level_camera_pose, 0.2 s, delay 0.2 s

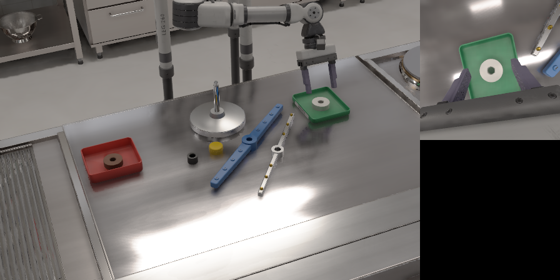R 291 1075 1685, 14 89 -43, -94 -1 -33, 74. Camera 1152, -3 60 80, 100 4 0
R573769671514589457406499467074

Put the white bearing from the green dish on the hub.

R573780672515589458406500466074
